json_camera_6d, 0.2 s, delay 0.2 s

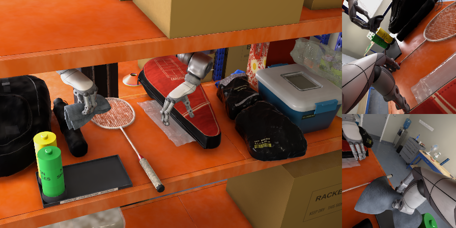R -283 -20 1475, 0 82 57, 84 31 -45, 12, tips 14 25 134, 25 52 135, 7 54 137, -11 54 132. L 25 14 1688, 5 92 39, 88 -22 42, 100, tips 9 11 133, 24 -104 136, 6 -107 135, -11 -108 131. Base. Camera 1064, 5 -83 -55
{"right": {"position": [-0.283, -0.020, 1.475], "rotation": [0.548, -0.480, 0.685, 0.836, 0.312, -0.451], "gripper": 0.012, "thumb": [0.014, 0.025, 0.134], "index": [0.025, 0.052, 0.135], "middle": [0.007, 0.054, 0.137], "ring": [-0.011, 0.054, 0.132]}, "left": {"position": [0.025, 0.014, 1.688], "rotation": [-0.476, -0.319, 0.819, 0.878, -0.225, 0.423], "gripper": 0.100, "thumb": [0.009, 0.011, 0.133], "index": [0.024, -0.104, 0.136], "middle": [0.006, -0.107, 0.135], "ring": [-0.011, -0.108, 0.131]}, "base": [0.000, 0.000, 0.000]}

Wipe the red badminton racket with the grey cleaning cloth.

{"right": {"position": [-0.264, -0.039, 1.532], "rotation": [0.274, -0.598, 0.753, 0.962, 0.186, -0.202], "gripper": 0.000, "thumb": [0.021, 0.076, 0.111], "index": [0.017, 0.027, 0.121], "middle": [0.005, 0.038, 0.127], "ring": [-0.011, 0.051, 0.131]}, "left": {"position": [0.025, 0.014, 1.688], "rotation": [-0.476, -0.319, 0.819, 0.878, -0.225, 0.423], "gripper": 0.087, "thumb": [0.010, 0.004, 0.134], "index": [0.025, -0.097, 0.136], "middle": [0.006, -0.099, 0.135], "ring": [-0.011, -0.100, 0.131]}, "base": [0.000, 0.000, 0.000]}
